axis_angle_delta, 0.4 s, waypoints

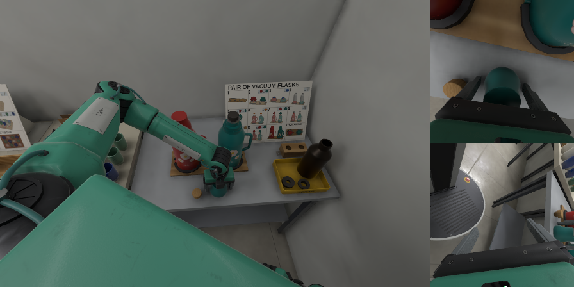R 219 -60 -6, -5 73 -68, 32 65 69, 110. L 446 185 16, 0 1 -100, 54 -84 -1, 94. Base. Head 27 50. Camera 122 36 738, 57 29 -77, 45 -89 0

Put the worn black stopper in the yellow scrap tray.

right position: 0.0 0.0 0.0; rotation: 0.69 -0.72 -0.01 0.1
left position: 0.9 0.1 10.9; rotation: -0.06 -0.03 -1.00 2.2
base: 0.0 0.0 0.0
